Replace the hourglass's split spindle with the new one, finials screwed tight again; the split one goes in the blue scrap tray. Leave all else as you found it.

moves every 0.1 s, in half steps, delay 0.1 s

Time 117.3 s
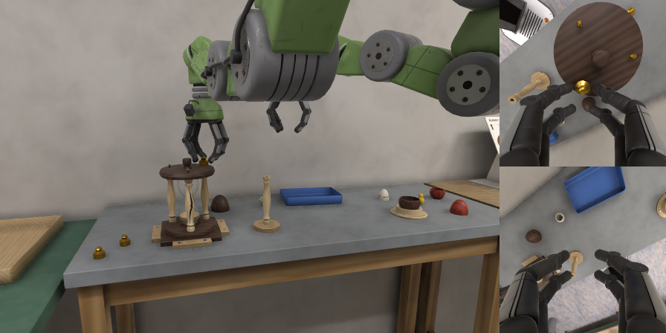C511 R527516479500600500596500472036t518473647i518526647m482526647r482474647e572477420 L472533462500600500411500545029t518522647i518477647m482481646r482518646e496486390

L512500480500624500500
L508500479500620500500r500501500
L504502478502616500500t500498500i500503500m500503500r500497500
L501504482500606500500t500492500i500506500m500505500r500495500
L499504484500588500500t500491500m500505500
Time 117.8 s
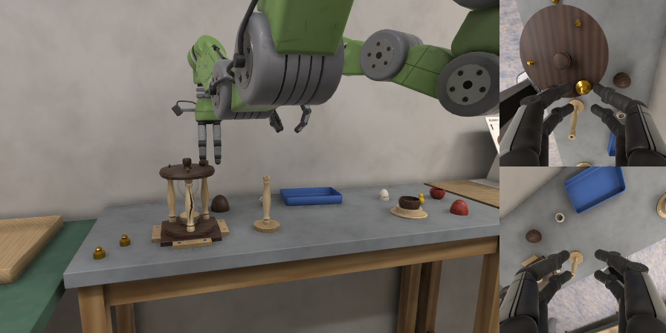C511 R527516479500600500596500472036t518473647i518526647m482526647r482474647e572477420 L474534458500600500498500600028t519522646i518478647m482479647r482521647e498494387

L498502489500554500500t500498500i500506500m500505500r500495500
L499502494t500499499i500502499m500501499r500499499
Lt500495498i500507497m500506498r500495498
L501500496t500490497i500512495m500510496r500490496
Lt500488496i500515494m500513495r500488495
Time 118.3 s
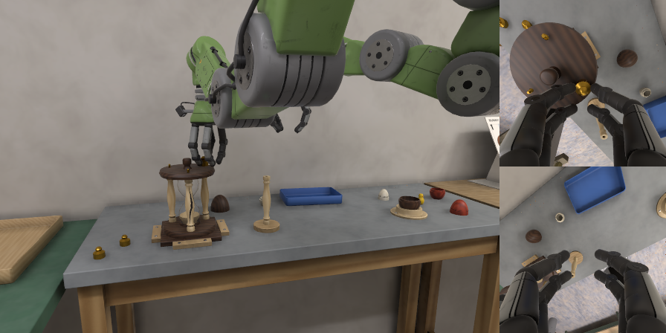C511 R527516479500600500596500472036t518473647i518526647m482526647r482474647e572477420 L474534456500600500540500592020t519518647i518482647m482485646r482515646e498497386

Li500514495m500509496
L501498496500496500500r500495498
L502498500500472500500
L503498505500440500500i500514495
L502498511500410500500
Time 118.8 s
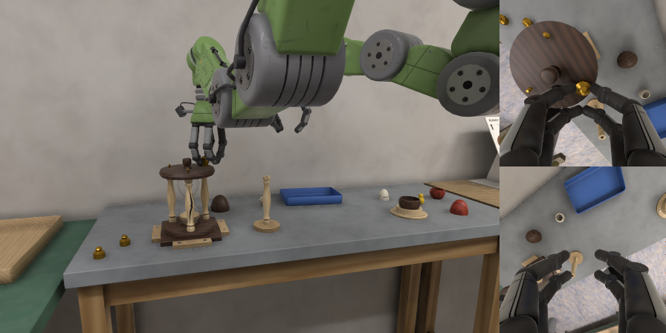C511 R527516479500600500596500472036t518473647i518526647m482526647r482474647e572477420 L474534456500600500533500595018t519517647i518483646m482494643r482507643e498496387

L500500512500392500500
L495498513500382500500e496478511
L491498513500378500500e493480517
L488498510500376500500
L486498508500376500500
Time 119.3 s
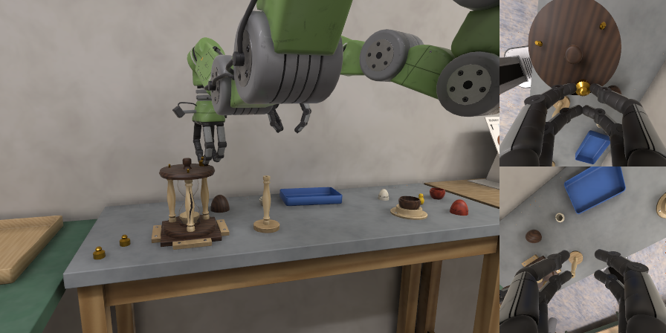C511 R527516479500600500596500472036t518473647i518526647m482526647r482474647e572477420 L473534460500600500443500582018t519517647i518483646m482494643r482506643e497491389

L485498505502378500500
L484498501502382500500
L484498497500394500500
L487498495500412500500t500492497i500511496m500503499r500497499
L493498495500446500500t500497499i500504499m500501500r500499500
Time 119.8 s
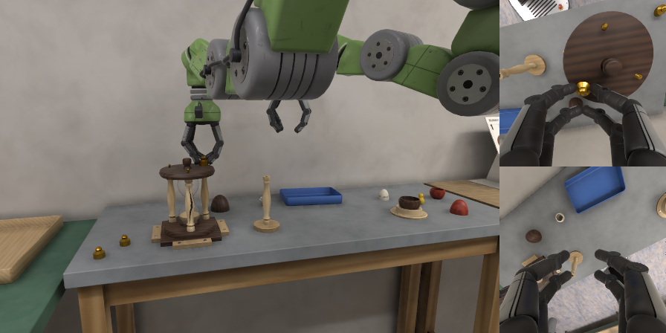C511 R527516479500600500596500472036t518473647i518526647m482526647r482474647e572477420 L469534462500600500400500491018t519517646i518483646m482494643r482506643e495484390

L497498495t500501500i500499500m500499500r500501500
Lt500501500i500499500m500499500r500501500
L501494496502504500500t500502500i500499500m500498500r500502500
L507492497502528500500t500503500i500498500m500497500r500503500
L510492500500560500500t500504500i500497500m500496500r500504500
